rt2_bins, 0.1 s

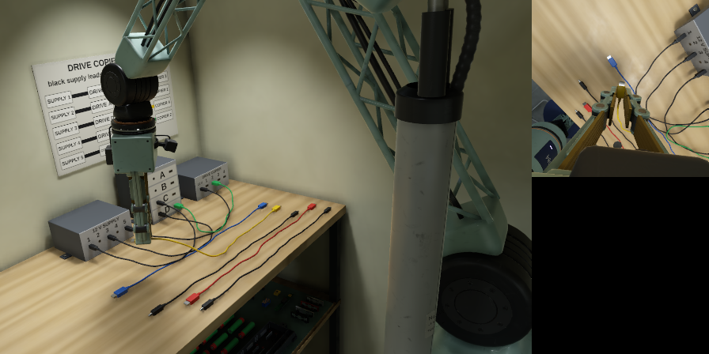R 639 339 134, 2 7 -100, 93 -36 -1, 16. Base. Camera -292 537 613, 81 -46 -37, -51 -86 -5

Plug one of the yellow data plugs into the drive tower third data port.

0 145 115 128 128 128 113 255 128 128 128
